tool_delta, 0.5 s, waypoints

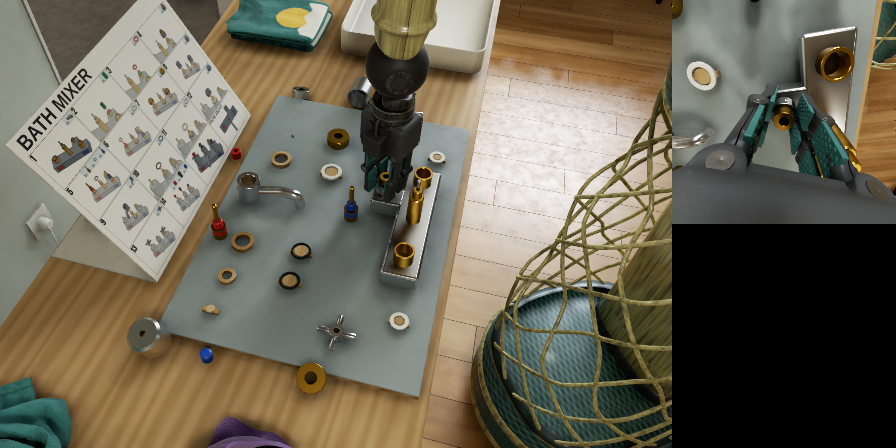R 86 719 676, 0 100 0, 76 0 -65, 27. Camera 797, 0 78 63, 100 0 0

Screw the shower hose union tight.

R501500499500500499514
